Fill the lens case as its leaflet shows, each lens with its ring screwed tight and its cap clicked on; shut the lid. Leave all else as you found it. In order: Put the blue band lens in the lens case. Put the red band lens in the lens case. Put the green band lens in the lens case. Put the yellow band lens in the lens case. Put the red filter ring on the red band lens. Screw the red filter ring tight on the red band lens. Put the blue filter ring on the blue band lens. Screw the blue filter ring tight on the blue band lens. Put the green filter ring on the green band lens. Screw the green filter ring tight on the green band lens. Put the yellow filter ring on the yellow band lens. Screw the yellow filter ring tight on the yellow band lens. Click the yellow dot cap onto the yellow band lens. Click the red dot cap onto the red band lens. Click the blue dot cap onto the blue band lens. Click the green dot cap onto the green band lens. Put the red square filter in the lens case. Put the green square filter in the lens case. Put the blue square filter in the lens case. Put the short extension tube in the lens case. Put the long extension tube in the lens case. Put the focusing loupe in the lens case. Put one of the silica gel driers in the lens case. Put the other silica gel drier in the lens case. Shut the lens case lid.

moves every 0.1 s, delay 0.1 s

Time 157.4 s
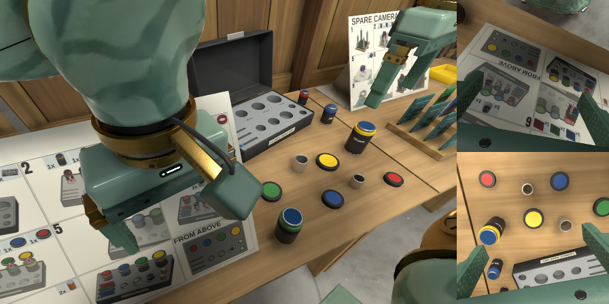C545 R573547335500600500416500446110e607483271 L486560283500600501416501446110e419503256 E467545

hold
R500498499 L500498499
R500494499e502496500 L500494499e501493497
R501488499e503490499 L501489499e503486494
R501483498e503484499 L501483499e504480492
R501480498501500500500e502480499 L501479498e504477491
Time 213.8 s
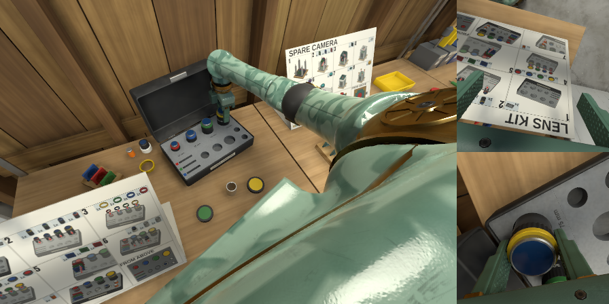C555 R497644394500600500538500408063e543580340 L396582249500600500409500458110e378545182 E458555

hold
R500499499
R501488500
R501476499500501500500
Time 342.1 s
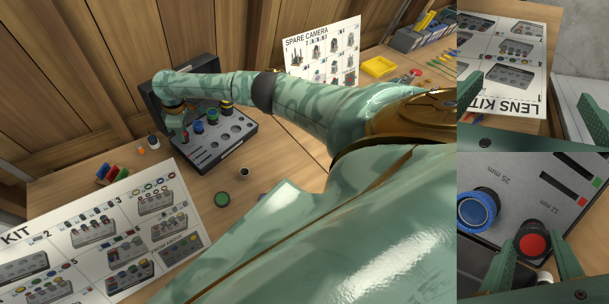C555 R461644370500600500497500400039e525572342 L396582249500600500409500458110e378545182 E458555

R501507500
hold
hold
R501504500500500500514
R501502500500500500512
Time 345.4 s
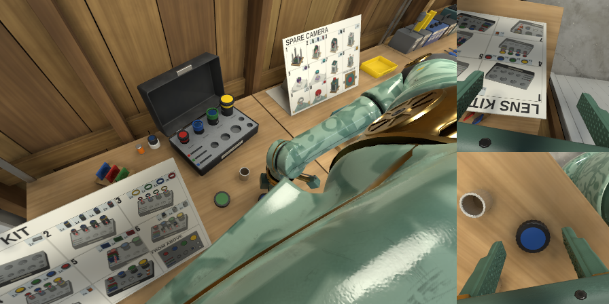C555 R532654315500600500497500400066e591562332 L397582249500600500409500458110e378544182 E458555

R497516500e492509502
R499510500
R500505501
R501504499
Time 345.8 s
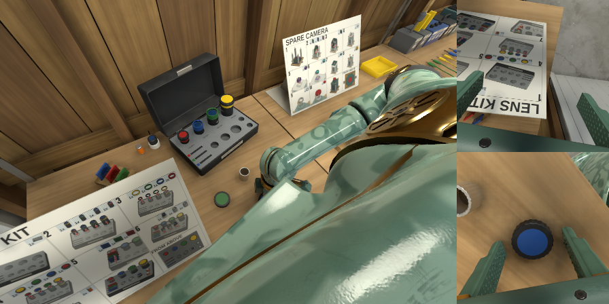C555 R531660316500600500497500400066e589566333 L396582249500600500409500458110e378545182 E458555

hold
hold
R500500500
R500500500500500500460
R500500500500500500460
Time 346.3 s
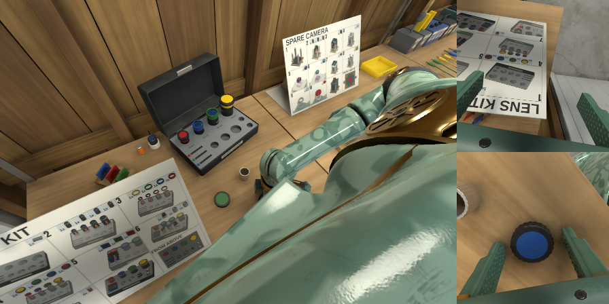C555 R531661316500600500497500400066e589566333 L396582249500600500409500458110e378545182 E458555

R500499500500500500460
R500499500500500500490
R500500500500500500490
R500500500500500500490
hold
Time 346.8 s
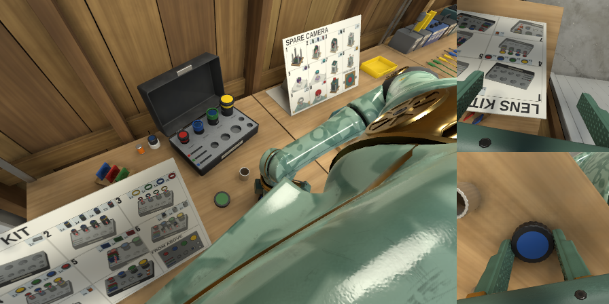C555 R531661316500600500497500400046e589566333 L396582249500600500409500458110e378545182 E458555

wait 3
R500487501
R498472503
R491458512500499500500
R482451523
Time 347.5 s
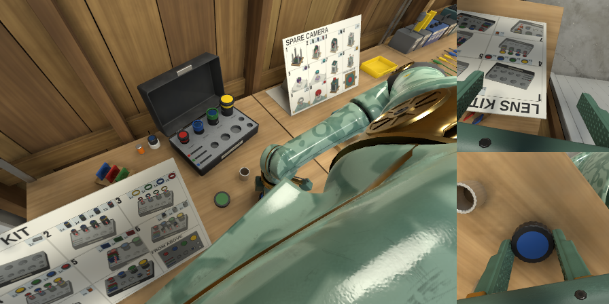C555 R531654317500600500497500400046e591560334 L396582249500600500409500458110e378545182 E458555

R471454535500502500500
R464463542500506500500
R459470548500509499500
R456475551500510500500
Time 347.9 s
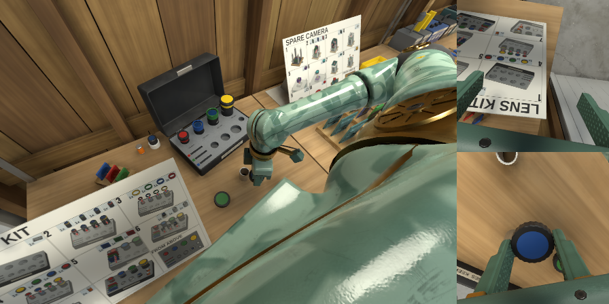C555 R518636332500600500492500400046e585558339 L396582249500600500409500458110e378545182 E458555

R456478551501511500500
R456479551501511500500
R456480551501511500500
R456481551501510500500
